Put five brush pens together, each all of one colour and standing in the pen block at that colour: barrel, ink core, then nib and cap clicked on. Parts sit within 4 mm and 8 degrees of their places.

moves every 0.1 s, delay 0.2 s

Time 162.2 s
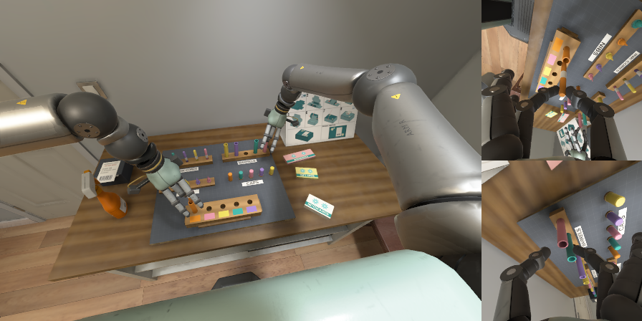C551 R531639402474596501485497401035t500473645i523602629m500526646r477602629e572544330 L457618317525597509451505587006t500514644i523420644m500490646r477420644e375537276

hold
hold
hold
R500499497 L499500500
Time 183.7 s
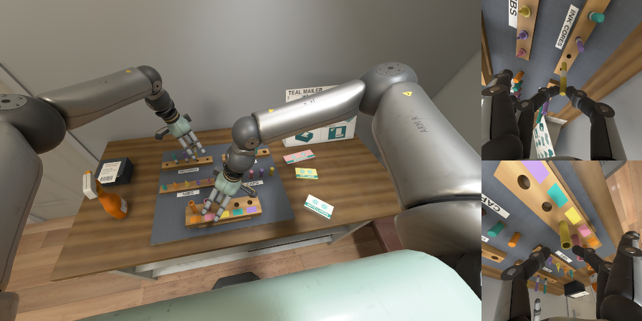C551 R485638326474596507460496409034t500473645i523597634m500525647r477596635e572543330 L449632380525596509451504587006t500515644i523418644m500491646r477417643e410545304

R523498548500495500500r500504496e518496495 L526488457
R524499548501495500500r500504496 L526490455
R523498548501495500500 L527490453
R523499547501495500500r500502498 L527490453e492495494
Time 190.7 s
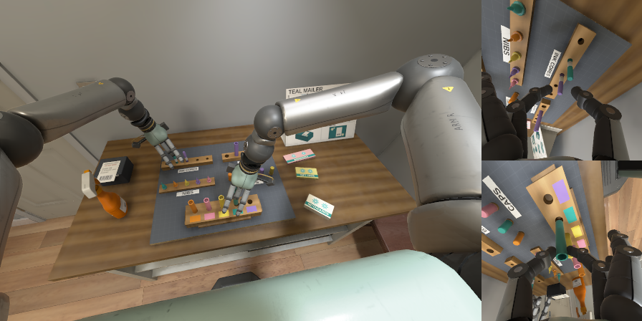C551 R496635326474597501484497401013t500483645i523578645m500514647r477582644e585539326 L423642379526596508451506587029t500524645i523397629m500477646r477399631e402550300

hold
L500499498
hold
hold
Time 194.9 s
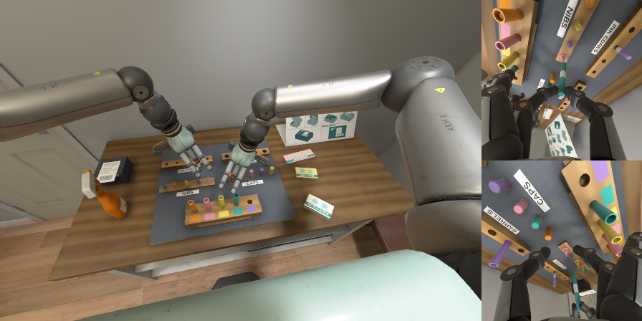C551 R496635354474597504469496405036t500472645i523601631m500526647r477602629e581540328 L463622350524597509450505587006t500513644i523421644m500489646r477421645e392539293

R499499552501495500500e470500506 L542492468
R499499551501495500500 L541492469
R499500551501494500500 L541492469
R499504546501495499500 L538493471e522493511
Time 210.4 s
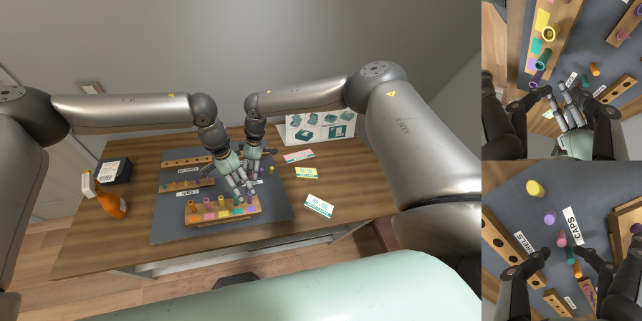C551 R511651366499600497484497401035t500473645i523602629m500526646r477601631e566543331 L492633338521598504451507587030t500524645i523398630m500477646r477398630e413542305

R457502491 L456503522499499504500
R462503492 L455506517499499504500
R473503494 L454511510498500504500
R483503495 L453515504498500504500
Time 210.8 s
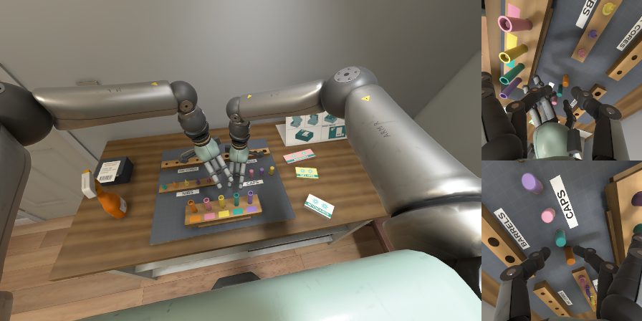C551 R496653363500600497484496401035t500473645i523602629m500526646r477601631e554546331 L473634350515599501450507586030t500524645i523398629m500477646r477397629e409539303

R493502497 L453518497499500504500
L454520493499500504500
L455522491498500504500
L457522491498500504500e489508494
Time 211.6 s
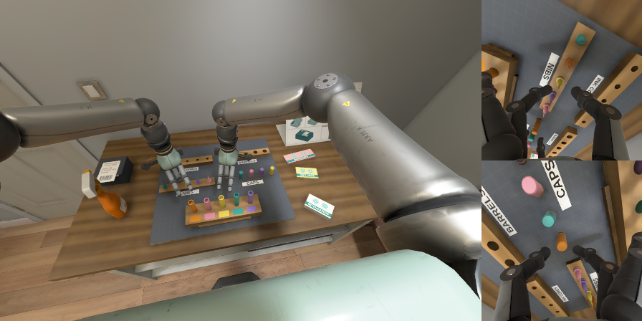C551 R488655361500600497484497401035t500473645i523602629m500526646r477601631e546549330 L434650350505600495450506586030t500524645i523398629m500477646r477397629e395545296

R502498499 L498507499
hold
hold
hold
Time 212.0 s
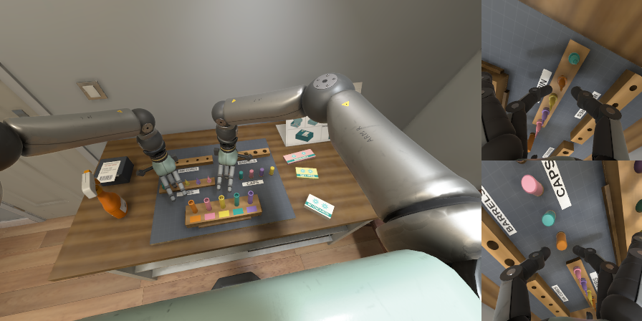C551 R488655361500600497484497401035t500473645i523602629m500526646r477601631e547548330 L428657348503600495449506586030t500524645i523398629m500477646r477397629e394548295

hold
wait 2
L501498499
hold
hold
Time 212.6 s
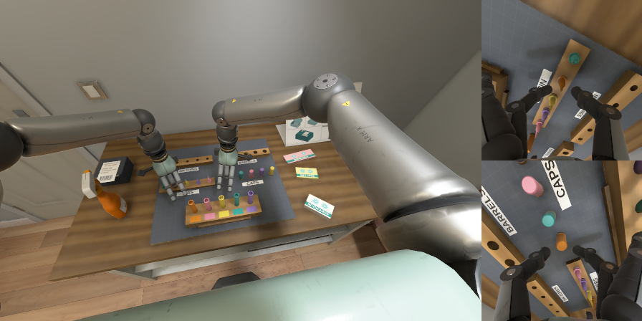C551 R488655361500600497484497401035t500473645i523602629m500526646r477601631e547548330 L428657349503600495449506586030t500524645i523398629m500477646r477397629e394548295

hold
L500504499t500497500m500502500
L500509498t500496500m500504500
L500512498t500496500
L500510499t500496500m500504500
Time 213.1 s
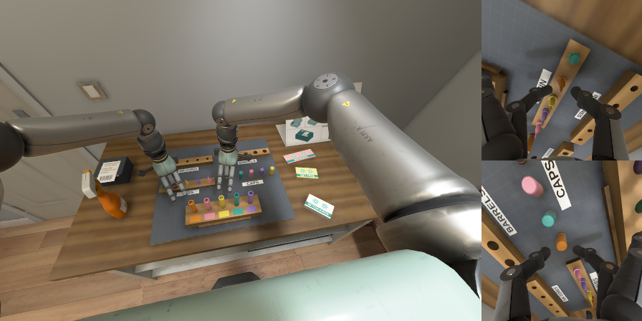C551 R488655361500600497484497401035t500473645i523602629m500526646r477601631e547548330 L428658349503600495449506586028t500523645i523398629m500478646r477397629e394548295

L501507499t500496500m500504500
L501503499t500496500
Lt500496500m500504500
Lt500496500
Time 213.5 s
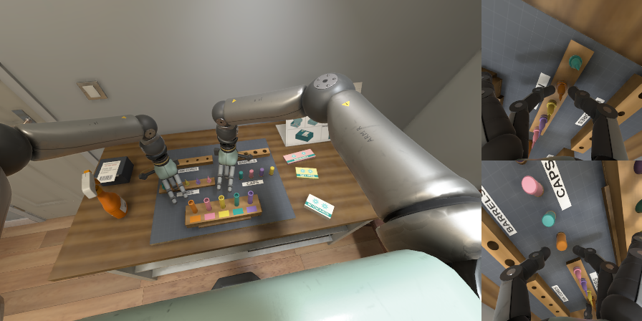C551 R488655361500600497484497401035t500473645i523602629m500526646r477601631e547548330 L428663348503600495449506586018t500519645i523398629m500483646r477397629e395551296

L501499499t500496500m500504500
L501498499t500496500
L501491499t500496500m500504500
L501482499t500498499m500504499r500501501
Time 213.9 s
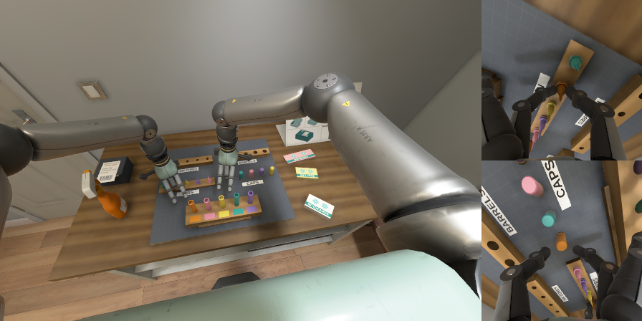C551 R488655361500600497484497401035t500473645i523602629m500526646r477601631e547548330 L428663348503600495449506586011t500515645i523398629m500486646r477397629e395552296

L501470499t500493497i500504504m500512495r500505504
L501459498t500488494i500506505m500520490r500506505
L501451498499500500500t500487494i500506505m500521490r500506505
L502449498t500486494i500506505r500506505e501471497
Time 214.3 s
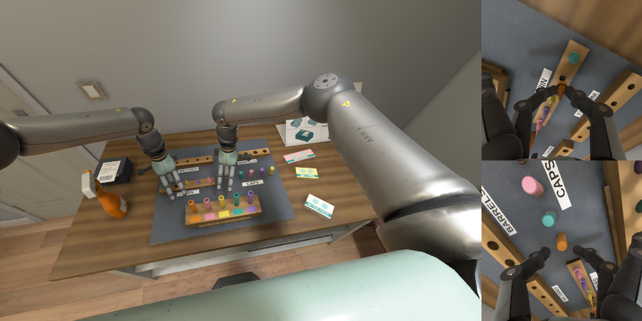C551 R488655361500600497484497401035t500473645i523602629m500526646r477601631e547548330 L428651348503600495449506586007t500513644i523401632m500488646r477401632e392545294

L505453495i500506505r500506505
L509461491i500507505r500507505
L516472483r500507504e502478496
L523481476r500506504e502480496
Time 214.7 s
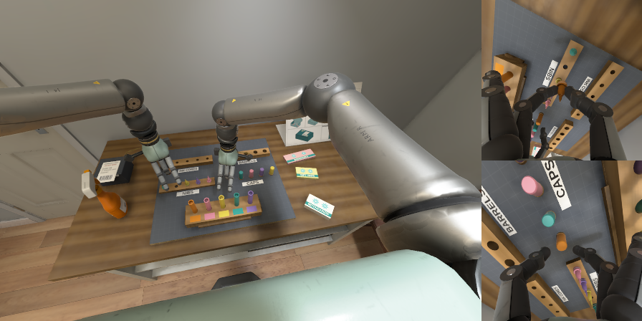C551 R488654361500600497484497401035t500473645i523602629m500526646r477601631e547548330 L429633347503600495449506586007t500512644i523407637m500488646r477407637e391535292

L529489468i500504502r500507504e500489497
L534495462i500504503r500507504e500497499
L536499460i500505503r500504502
L536502461i500503502r500503501
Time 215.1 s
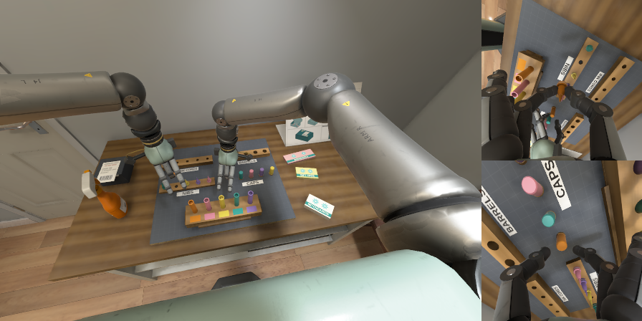C551 R488655361500600497484497401035t500473645i523602629m500526646r477601631e546548330 L439626336503600495449506586007t500512644i523413641m500488646r477415642e390528289

L532508464i500499499r500502501
L526514471i500499499r500503501
L516516483
L508515492i500502501r500503501
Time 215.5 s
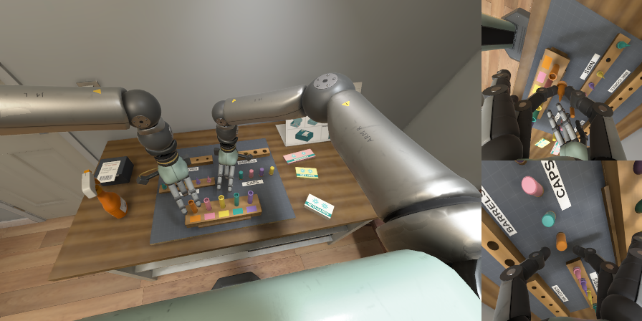C551 R488655361500600497484497401035t500473645i523602629m500526646r477601631e546548331 L454629320503600495449506586007t500512644i523415642m500488646r477420644e392530291

L502509497i500503502
hold
hold
Li500500499
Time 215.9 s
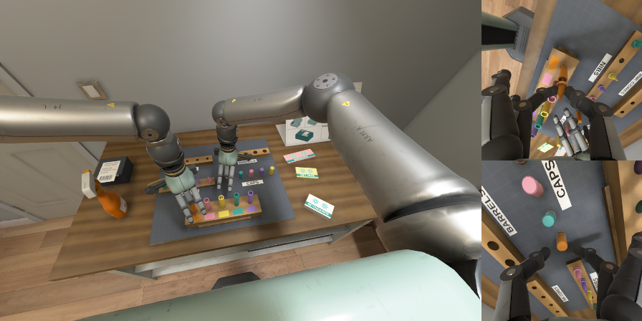C551 R488655361500600497484497401035t500473645i523602629m500526646r477601631e546548330 L456634318503600495449506586007t500512644i523417643m500488646r477422645e393533292

R501500499t500502500m500499500r500502498
R502504499t500505500m500496500 L500500499i500500499
R502509498 L499502499499500500500i500504502
R502511498t500505500m500496500 L499505498
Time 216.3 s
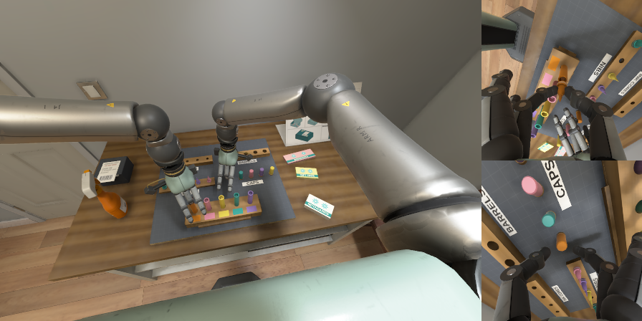C551 R488655361500600497484497401034t500473645i523602629m500525646r477601631e546548331 L456633318503600495449506586007t500512644i523418643m500488646r477422645e393533293

R501511499t500505500m500496500 L500506499
R501507499t500505500m500496500 L501506499
R501503499t500505500m500496500 L501506499
Rt500505500m500496500 L501505498
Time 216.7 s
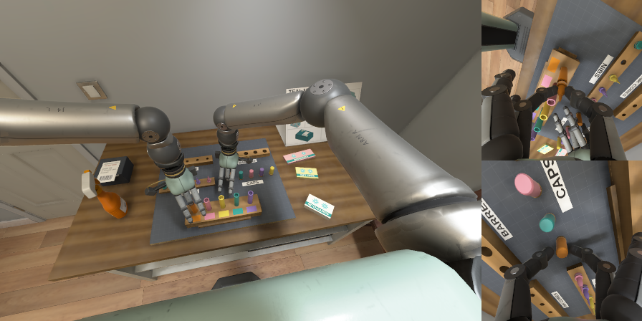C551 R488660361500600497484497401023t500479645i523602629m500520646r477600631e546551330 L456636318503600494449507586007t500512644i523422645m500488646r477422645e393534293

R501500498t500505500m500496500 L501504498
Rt500501500m500499500
Rt500505498i500498502m500491497r500501499
Rt500510496i500494505m500483493r500498502
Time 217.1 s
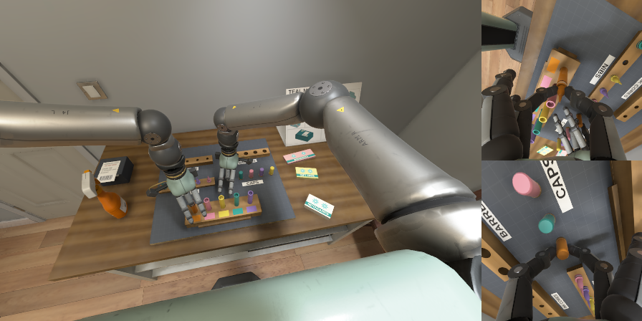C551 R488660361500600497484497401017t500483645i523602629m500518647r477600631e546552331 L456637318503600494449507586006t500512644i523422645m500488646r477422645e393535293

Rt500514494m500478490r500494504
Ri500494505m500480491r500493505 L500503499
Rt500515494i500494505m500480491r500494505 L500505498e503501502
Ri500494505r500493504 L500508498
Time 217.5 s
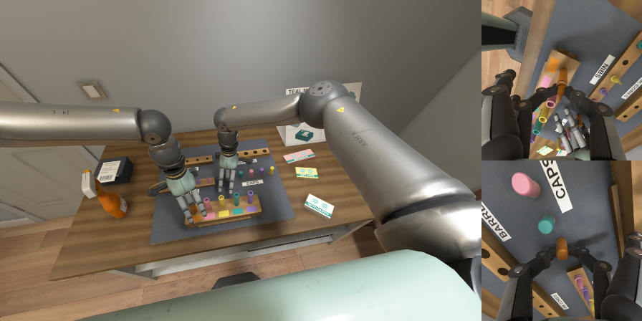C551 R488660361500600497484497401013t500484645i523597634m500515646r477596635e546552331 L456637318503600494449507586006t500512644i523422645m500488646r477422645e393535293

Rt500514494i500493505r500493504 L500511498
Rr500493504 L500513498
Rr500493504
Ri500498501r500493504
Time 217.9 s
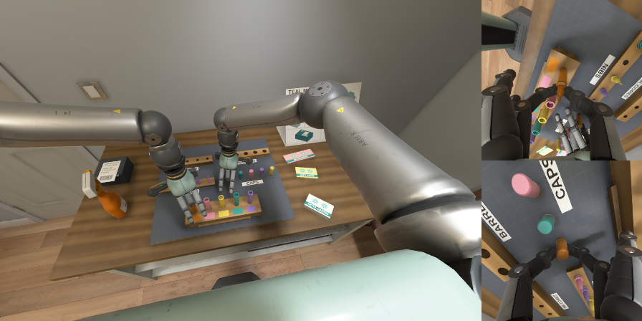C551 R488660361500600497484497401013t500484644i523590640m500515646r477587641e545552331 L456638318504600494449507586006t500511643i523422645m500487645r477422645e393536294

L499506498
Ri500498501r500496502 L500500498
Ri500497502r500497501 L500497498
L501494498
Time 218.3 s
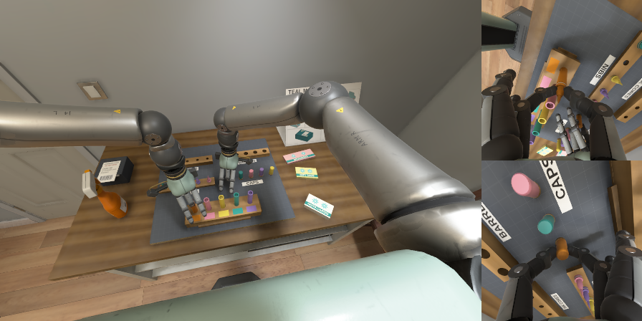C551 R488661361500600497484497401013t500485644i523587641m500515646r477580644e545552331 L456638318504600494449507586006t500511643i523422645m500487645r477422645e393535294

hold
hold
R501499499
hold
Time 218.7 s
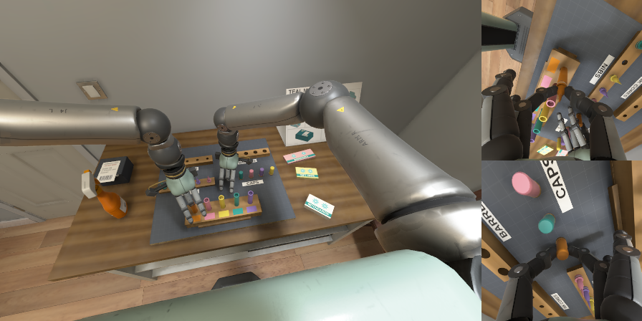C551 R488660361500600497484497401013t500485644i523585642m500515646r477578645e546552330 L456637317503600494449507586007t500512644i523422645m500488646r477422645e393534293

Lt500490496m500515494
L500502499t500497499m500505498
L501505499t500501500m500499500
L501504499
Lt500501500
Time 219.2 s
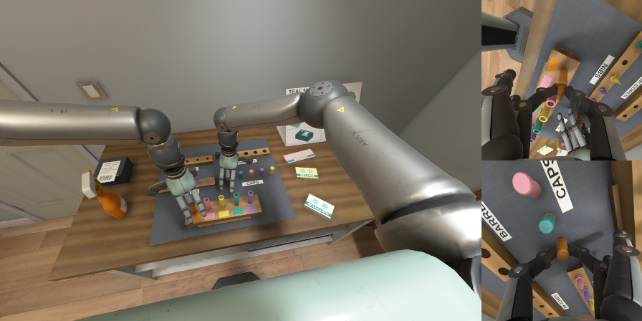C551 R488660361500600497484497401013t500485644i523585643m500515646r477578645e546552330 L456637317503600494449507586007t500512644i523422645m500487646r477422645e393535293

Lt500501500m500500499
R501498499 Lt500503500m500498500
R501492499 Lt500509500i500492496m500493500r500492496
R500484499 L501499498t500512501i500486492m500491501r500484491
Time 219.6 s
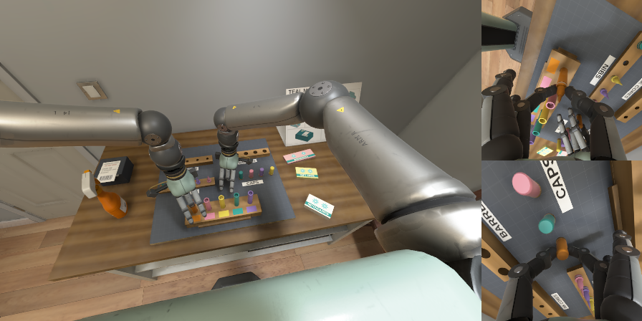C551 R488660361500600497484497401013t500485644i523585643m500515646r477578645e546552330 L456638318503600494449507586011t500514644i523422645m500485646r477422645e393535293

R499473499500499500500e500480501 L501492498t500509501i500482488m500494501r500483490
R497463498500497500500e499476499 L501484499t500504500i500487491r500484490
R492455497500495500500e497474498 L501475499i500489492r500490493
R486454495500495500500e490474496 L499470500r500493495
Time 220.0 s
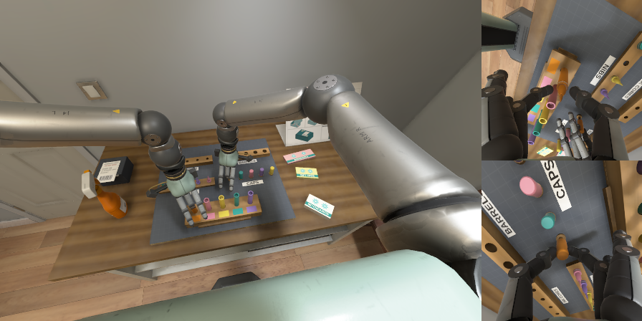C551 R488652361500600497485497401013t500485644i523585643m500515646r477578645e547544330 L456636317503600494450507586028t500524645i523407637m500478646r477407637e393534292

R480455495500495500500 L493472507i500495496
R476458492500494500500 L484479515e498480492
R475463487499494500500 L475487524r500498498e499480492
R476470482500495500500 L468493531e497490494
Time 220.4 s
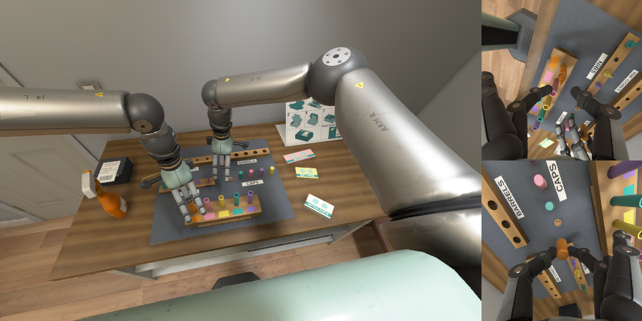C551 R482635360499600497491497400013t500485644i523585643m500515646r477578645e544536329 L454626319503600494449507586029t500524645i523399631m500477647r477399631e391528290

R477478476500496500500e482482491 L465497534e497499497
R480485470500496500500e484483491 L464499534e499501500
R481491463500495500500e486490493 L466502532501500501500e502503503
R481496458499495500500e487496495 L469506529
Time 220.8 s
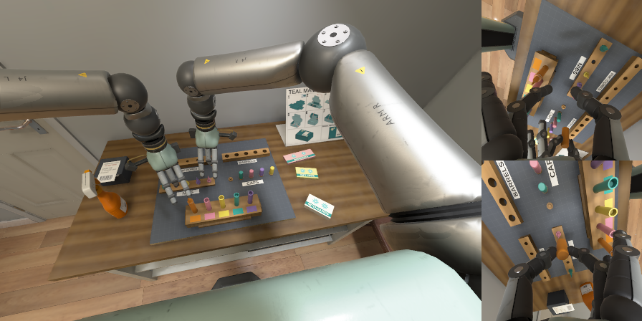C551 R472622352500600497499497400013t500485644i523585643m500515646r477578645e537527326 L442623331504600493449508586029t500524645i523398629m500477647r477399631e390523287

R481498455499495500500 L474513524e502514507
R481499455500495500500 L480521517
R482501458500495500500 L485532510
R485502464500495500500 L490539505
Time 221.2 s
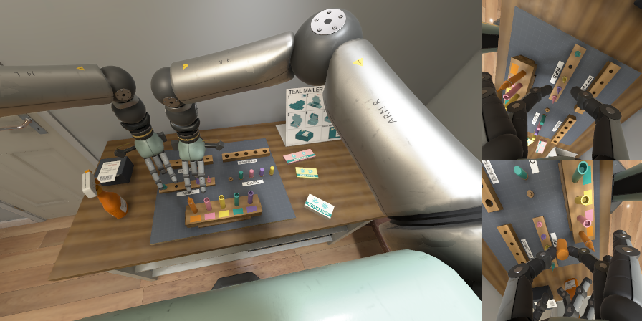C551 R462620333500600496507496400013t500485644i523585643m500515646r477578645e530523322 L427627345503600493449507586029t500524645i523398629m500477647r477399631e391528290

R490504475 L495541500
R495505484 L498537499
R499503492499500501500 L500526499
L500517499
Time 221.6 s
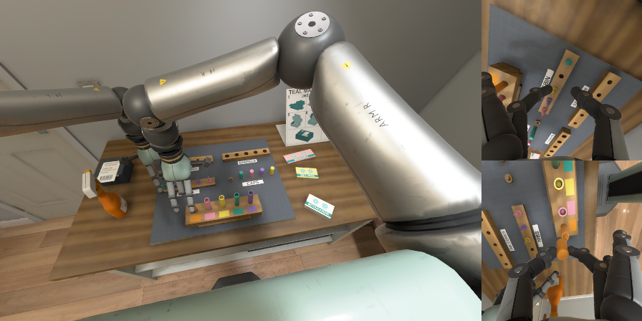C551 R456621321501600497513497401013t500485644i523585643m500515646r477578645e526524321 L423642348503600493449507586029t500524645i523398629m500477647r477399631e392536292

L501508498501500500500
hold
hold
hold
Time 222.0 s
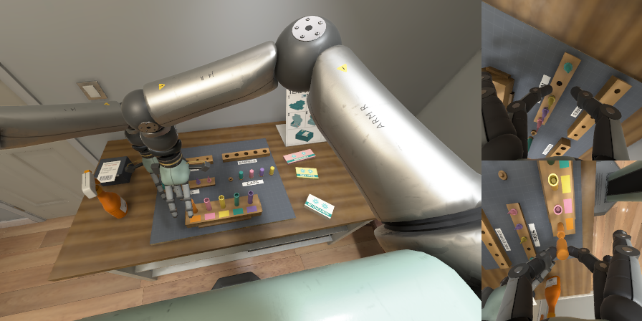C551 R455622319500600496513496401013t500485644i523585643m500515646r477578645e526525321 L422651347503600494450507586029t500524645i523398629m500477647r477399631e391541293

hold
hold
R502500500
R503500500
hold
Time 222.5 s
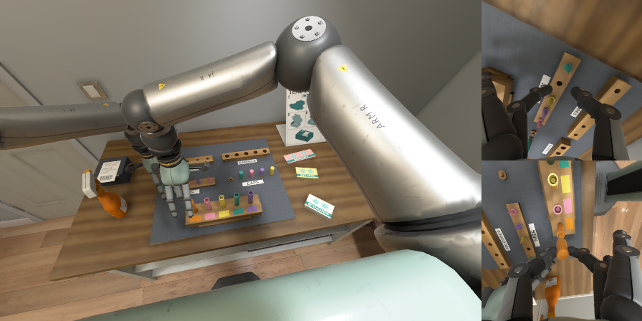C551 R455622319500600496513496401013t500485644i523585643m500515646r477578645e526525321 L422651347503600494449507586029t500524645i523398629m500477647r477399631e391541293

hold
R501499499
hold
R501500499501500499500
R500502498501500498500
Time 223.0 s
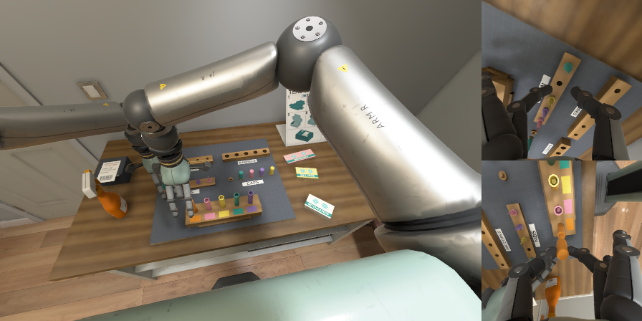C551 R456622319500600496513496401013t500485644i523585643m500515646r477578645e526525321 L422651347503600494450507586029t500524645i523398629m500477647r477399631e391541293

R499505498
R500509498
R501512499
R502512499
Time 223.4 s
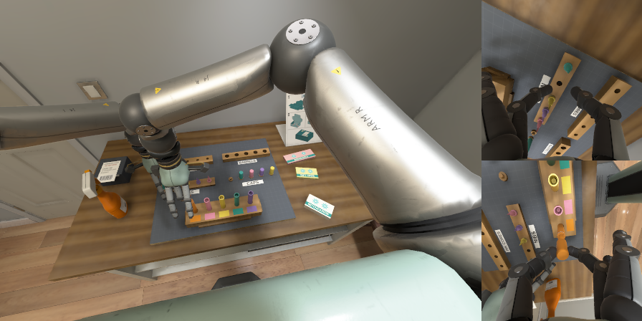C551 R455625319502600497513497401013t500485644i523585643m500515646r477578645e524526321 L422651347503600494450507586029t500524645i523398629m500477647r477399631e391541293

R502511499501500500500
R501510499
R501509499
R501506499
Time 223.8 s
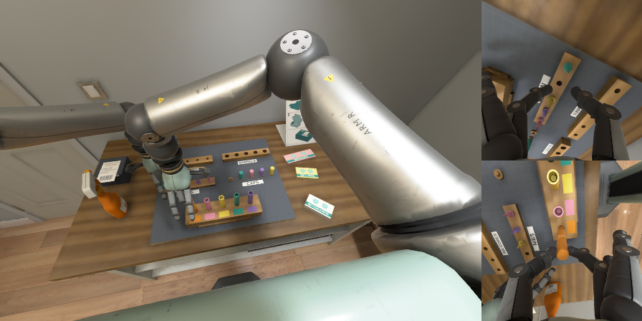C551 R455629319502600497513497401013t500485644i523585643m500515646r477578645e523529321 L422651347503600494449507586029t500524645i523398629m500477647r477399631e391541293

R502503499
hold
R502501499
hold
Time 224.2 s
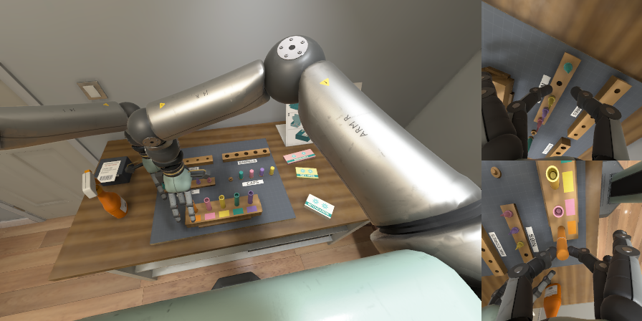C551 R455632319502600498513497401013t500485644i523585643m500515646r477578645e522531321 L422651347503600494449506586029t500524645i523398629m500477647r477399631e391541293

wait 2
R502502499t500507497m500489496
R502503499t500499500m500499500
R502503499m500501500
R502504499t500499500
R501504499t500499500
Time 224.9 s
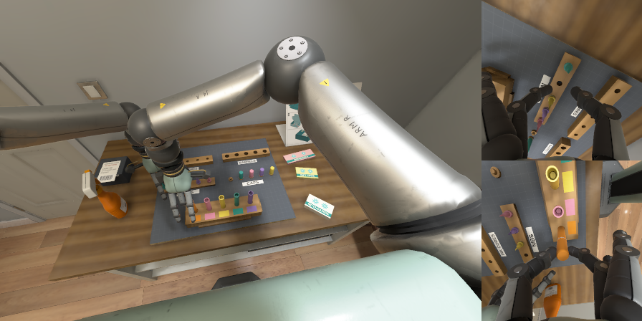C551 R455632319502600498513497401015t500483644i523585643m500517646r477578645e522531321 L422651347503600494449507586029t500524645i523398629m500477647r477399631e391541293

R501505499t500499500m500501500
R502512499t500494500i500501499m500505500r500502499
R502521498501500501500t500488500i500509494m500510500r500512494
R501529498t500487500i500513491m500512500r500514492
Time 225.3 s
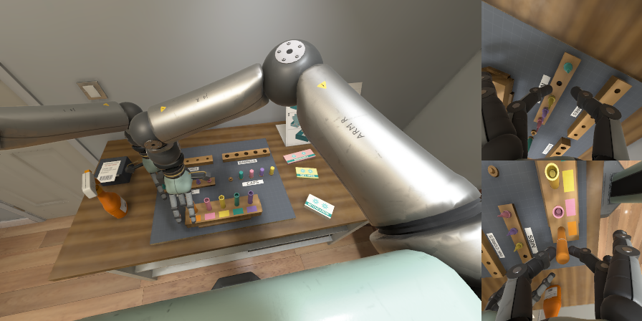C551 R455635319502600498513497401019t500482644i523585643m500519646r477578645e522533321 L422651347503600494450507586029t500524645i523398629m500477647r477399631e391541293

R501533498502500502500i500514490m500509501r500514492
R501529499r500513491
R502523498t500497500i500506495r500511492
R502517499501500501500r500507494
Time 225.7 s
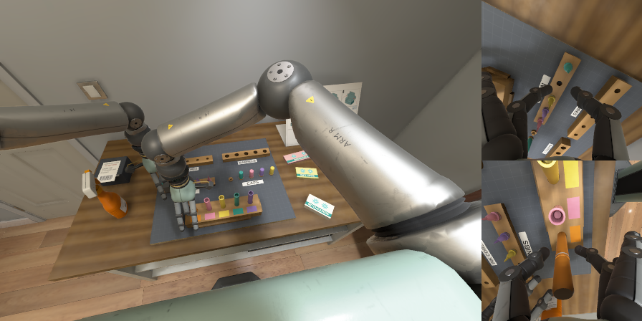C551 R455647319501600499513499401041t500470644i523598634m500529646r477593637e521539322 L422651347503600494450507586029t500524645i523398629m500477647r477399631e391541293

R502514499i500502498
R503511499e497504499
R504514499i500501499r500503497e497506499
Ri500503497e498510499
